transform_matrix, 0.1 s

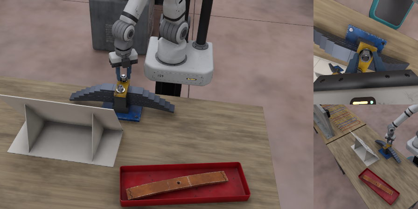R 378 -192 157, 0 0 -100, -45 89 0, 34. Base. Camera 1531 17 1059, -74 -4 -67, -10 99 6
matrix: -0.891 -0.455 -0.003 0.378 -0.455 0.891 -0.003 -0.192 0.004 -0.001 -1.000 0.157; gripper: 0.034
base: 0.000 0.000 0.000

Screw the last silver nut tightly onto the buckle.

matrix: -0.544 -0.839 -0.006 0.378 -0.839 0.544 -0.001 -0.192 0.004 0.004 -1.000 0.157
